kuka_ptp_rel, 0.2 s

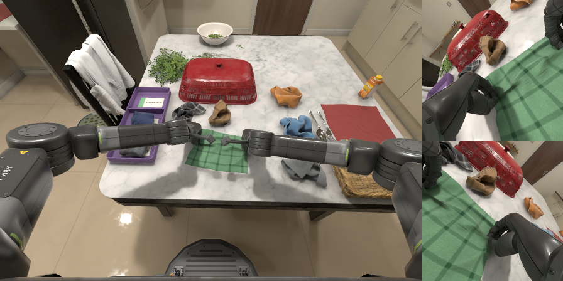R joints 64 36 -96 97 23 -65 87, 501 -138 14, 2 0 -100, 100 -8 2, 0, tips 15 45 121, 22 56 125, 4 55 124, -13 52 122, -28 54 110. L joints 68 26 -99 86 31 -50 72, 534 63 14, 2 -1 -100, -97 23 -2, 0, tips 16 -46 122, 21 -58 124, 4 -55 123, -13 -54 122, -28 -56 109. Torso joints 318. Base. Head 0 52. Camera 78 0 641, 60 0 -80, 0 -100 0

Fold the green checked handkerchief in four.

R: PTP_REL {A1 0.43, A2 0.25, A3 0.41, A4 0.84, A5 0.86, A6 -1.03, A7 -0.07}
L: PTP_REL {A1 0.68, A2 0.20, A3 0.09, A4 0.76, A5 0.86, A6 -0.89, A7 -0.48}
